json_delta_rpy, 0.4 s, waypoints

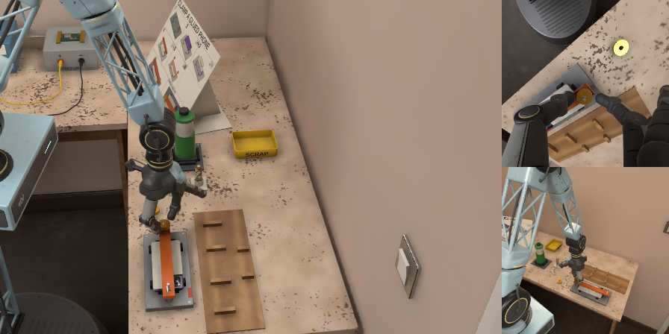R 492 28 928, 1 -3 -100, 47 88 -2, 36, tips 0 -31 176, 30 125 157, 0 29 178, -30 125 157. Camera 750 -1173 2114, -3 77 -64, 100 7 4

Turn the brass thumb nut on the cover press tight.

{"arm": {"position": {"x": -0.2, "y": -1.3, "z": 0.5}, "rotation": {"roll": 0.6, "pitch": 1.2, "yaw": 51.6}, "grip": 0.23, "thumb": {"thumb_x": 0.0, "thumb_y": 0.3, "thumb_z": -0.1}, "index": {"index_x": 0.0, "index_y": 0.2, "index_z": -0.4}, "middle": {"middle_x": 0.0, "middle_y": -0.1, "middle_z": -0.1}, "ring": {"ring_x": 0.0, "ring_y": -1.0, "ring_z": 0.3}}}
